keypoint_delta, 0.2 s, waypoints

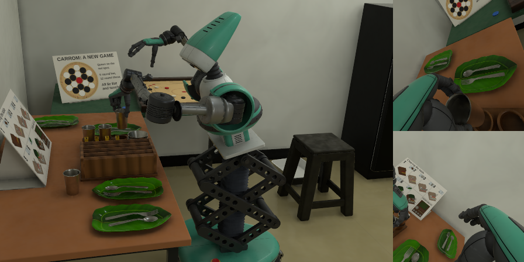R -243 461 2104, -43 88 -18, -81 -47 -34, 96, tips 15 -12 123, 21 106 124, 4 106 125, -13 107 122, -28 104 102. L -308 657 1891, 0 100 1, 68 1 -73, 49, tips 15 -14 125, 24 -77 125, 6 -78 125, -10 -43 56, -22 -42 50. Base. Camera 816, 2 36 93, 100 -4 0

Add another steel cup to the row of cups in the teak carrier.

R500500499500499501500499501t500500500i500500500 L499526496490501510510501489t502478497i499511498m501511497r500501500l500500500
